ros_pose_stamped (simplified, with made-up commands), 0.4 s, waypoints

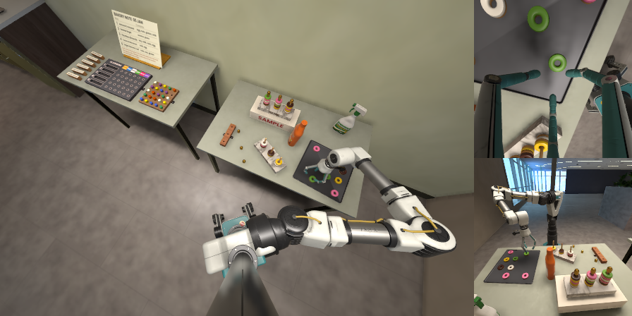R 247 -558 71, 0 1 -100, -48 87 0, 58, tips 0 -35 199, 31 17 199, -31 17 199. Base. Camera 125 -28 1039, 35 -10 -93, -29 -96 -1
pose: {position: {x: 0.2470, y: -0.5579, z: 0.0715}, orientation: {x: -0.250, y: 0.968, z: 0.003, w: 0.002}}
gripper: {position: 0.0576}
thumb: {thumb_x: 0.0000, thumb_y: -0.0350, thumb_z: 0.1991}
index: {index_x: 0.0307, index_y: 0.0174, index_z: 0.1993}
middle: {middle_x: -0.0307, middle_y: 0.0174, middle_z: 0.1993}
base: {forward: 0.0000, left: 0.0000, turn_left: 0.000}

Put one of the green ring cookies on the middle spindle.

pose: {position: {x: 0.2239, y: -0.5745, z: 0.0303}, orientation: {x: -0.256, y: 0.967, z: -0.001, w: 0.000}}
gripper: {position: 0.0574}
thumb: {thumb_x: 0.0000, thumb_y: -0.0351, thumb_z: 0.1991}
index: {index_x: 0.0303, index_y: 0.0177, index_z: 0.1993}
middle: {middle_x: -0.0309, middle_y: 0.0174, middle_z: 0.1992}
base: {forward: -0.0001, left: -0.0001, turn_left: 0.000}
